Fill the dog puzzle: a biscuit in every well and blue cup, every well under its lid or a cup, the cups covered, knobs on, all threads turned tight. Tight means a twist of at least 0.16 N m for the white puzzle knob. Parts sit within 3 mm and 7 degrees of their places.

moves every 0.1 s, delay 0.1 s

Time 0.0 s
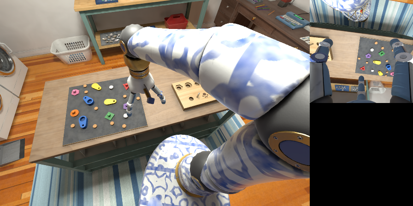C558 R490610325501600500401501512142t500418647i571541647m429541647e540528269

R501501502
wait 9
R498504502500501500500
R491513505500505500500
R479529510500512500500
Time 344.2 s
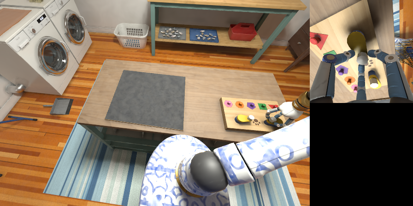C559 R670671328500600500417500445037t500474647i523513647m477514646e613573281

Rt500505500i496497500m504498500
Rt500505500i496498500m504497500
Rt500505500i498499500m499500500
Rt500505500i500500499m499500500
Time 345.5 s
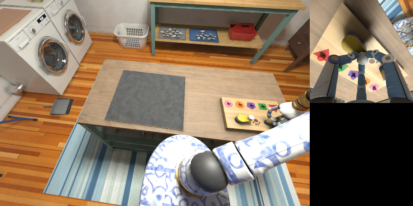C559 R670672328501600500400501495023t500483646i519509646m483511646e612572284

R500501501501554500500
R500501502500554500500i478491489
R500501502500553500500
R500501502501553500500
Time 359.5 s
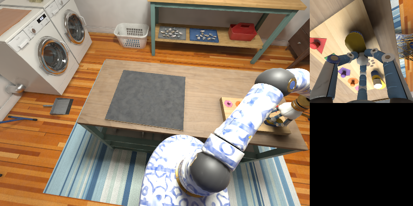C559 R669672328500600500412500453027t500481646i521505646m482516646e594581317

Rt500483501i512512501m485505500
Rt500486501m488503500
Ri505505500
Ri502503500
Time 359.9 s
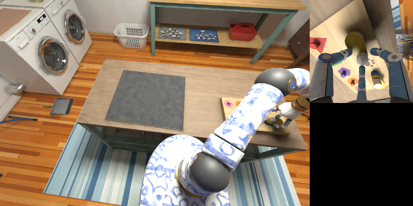C559 R669672328500600500412500453057t500464647i532517647m469520647e594581317

R500499500
R500490500m500499500
R498478499500499500500
R493465496500495500500
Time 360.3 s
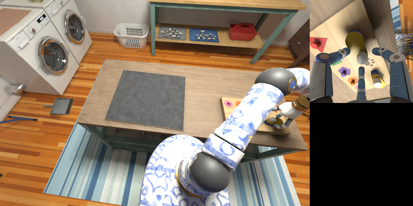C559 R670670328501600500412501453062t500461647i533519647m466520647e593580317

R486458493500488500500
R475461486500478500500e474461493
R464467480499468500500e467455488
R456476477499462501500e465454481
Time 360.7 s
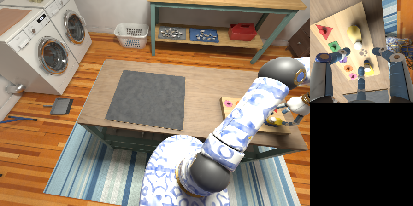C559 R663654324501600501422502438062t500461647i533519647m466519647e585567314

R454484475499461501500
R460490478499465501500
R469495484499473501500
R483499492499485501500
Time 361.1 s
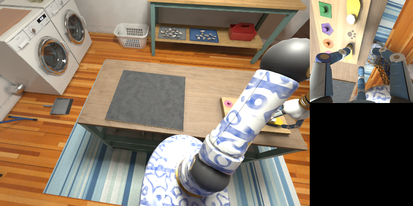C559 R644645314501600501470501404062t500461647i533520647m466519647e570546303

hold
R500501500499499501500
hold
hold
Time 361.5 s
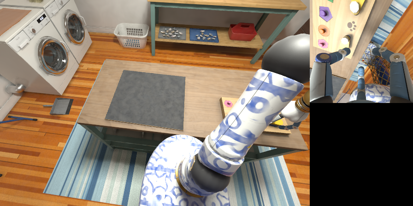C559 R641645312500600500479500402062t500461647i533519647m466519647e569546302

hold
hold
hold
hold
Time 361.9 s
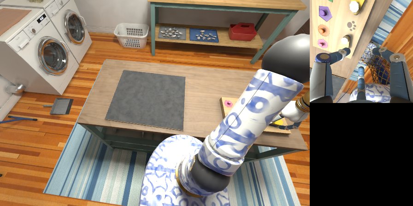C559 R641645312500600500479500402062t500461647i533519647m466519647e569546302

hold
hold
hold
hold
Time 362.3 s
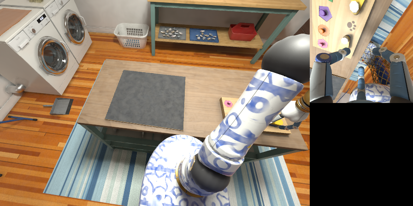C559 R641645312500600500479500402062t500461647i533519647m466519647e569546302

done
